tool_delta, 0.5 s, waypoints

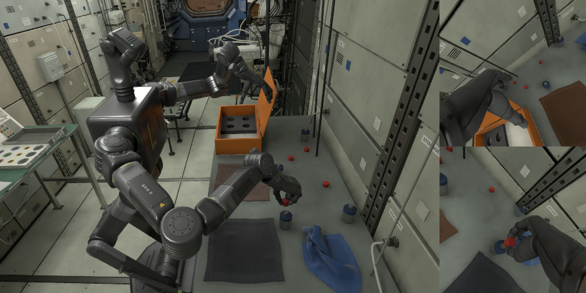R 180 669 649, 0 100 0, 98 0 19, 15, tips 15 32 124, 24 63 125, 6 61 124, -10 43 56, -22 42 51. L 117 446 1013, 0 100 0, -100 0 5, 96, tips 15 12 123, 21 -106 124, 4 -106 125, -13 -107 122, -28 -104 102. Base. Camera 797, -4 55 84, 100 7 0

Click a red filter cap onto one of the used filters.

R497503501500500500485t502521492i498487496m499490496r500499501l501499501 L500500500 B500500500
